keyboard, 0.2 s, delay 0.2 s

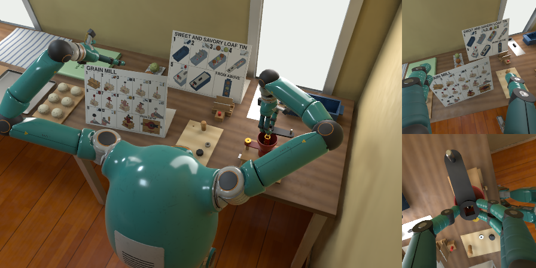R 227 1085 914, 11 99 -9, -58 -2 -82, 27, tips 0 -23 145, 12 20 146, -12 21 146. L -390 826 1075, 35 61 71, 81 18 -56, 126, tips 0 75 145, 12 -74 147, -12 -74 147. Base. Camera 1338, -3 77 63, 100 4 0

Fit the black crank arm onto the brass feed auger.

R> f10 x15
